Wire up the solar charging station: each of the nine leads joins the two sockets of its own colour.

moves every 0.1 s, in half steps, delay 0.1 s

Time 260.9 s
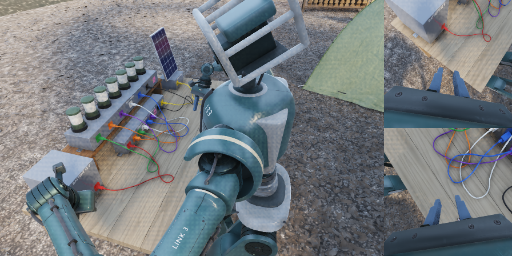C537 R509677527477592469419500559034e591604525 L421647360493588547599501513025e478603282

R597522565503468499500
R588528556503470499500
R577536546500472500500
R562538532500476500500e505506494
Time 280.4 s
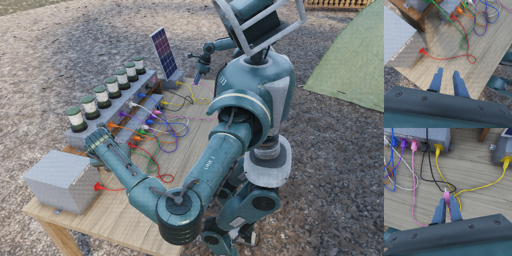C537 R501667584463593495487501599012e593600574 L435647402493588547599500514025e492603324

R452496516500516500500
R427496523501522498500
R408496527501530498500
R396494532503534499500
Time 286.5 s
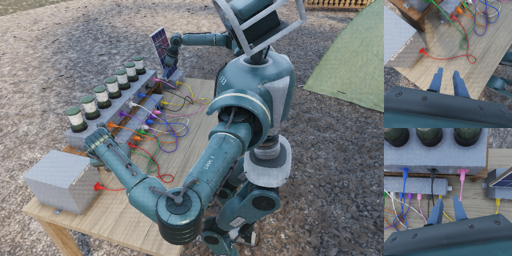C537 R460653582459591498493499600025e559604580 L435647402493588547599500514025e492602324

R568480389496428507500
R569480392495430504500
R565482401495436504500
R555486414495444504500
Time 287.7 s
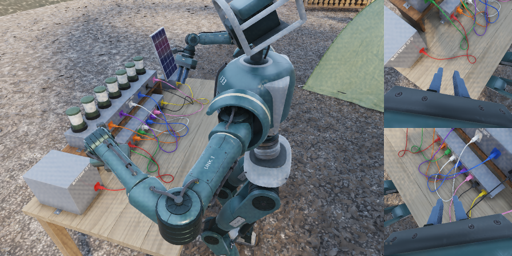C537 R481647549468588466427500568025e573603579 L435647402493588547599500514025e492602324

hold
hold
hold
hold
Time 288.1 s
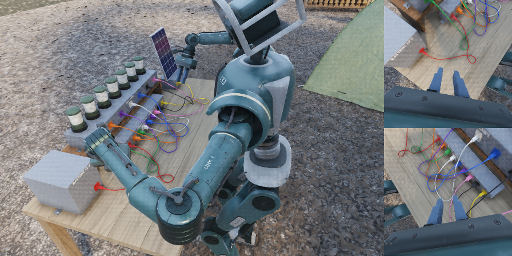C537 R481647549468588466427500568025e573603579 L435647402493588547599500514025e492602324

hold
hold
hold
hold
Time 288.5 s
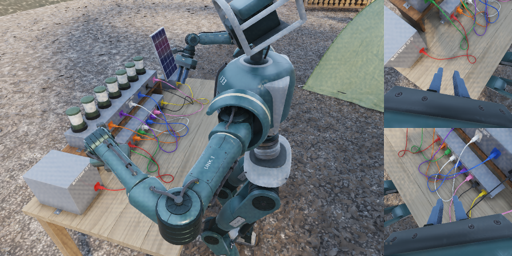C537 R481647549468588466427500568025e573603579 L435647402493588547599500514025e492602324

done
